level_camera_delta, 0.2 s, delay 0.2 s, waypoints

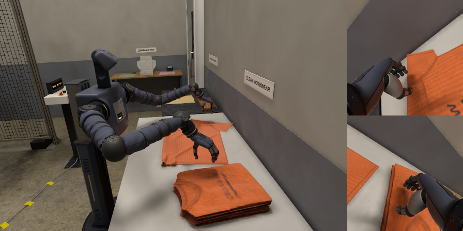R 118 551 876, 0 100 0, 99 0 -16, 60, tips 15 9 124, 21 84 125, 4 84 125, -12 85 122, -28 87 109. L 231 575 1540, 0 100 0, -100 0 -2, 40, tips 15 -19 124, 21 -75 125, 4 -74 125, -13 -75 121, -27 -77 109. Base. Camera 1499, -2 36 93, 100 5 0

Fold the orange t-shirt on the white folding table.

R500501499500500500500t500500500i500500500m500500500r500500500l501500501 L560520480500502501500t500500500i500500500m500500500l500501501 B500500500
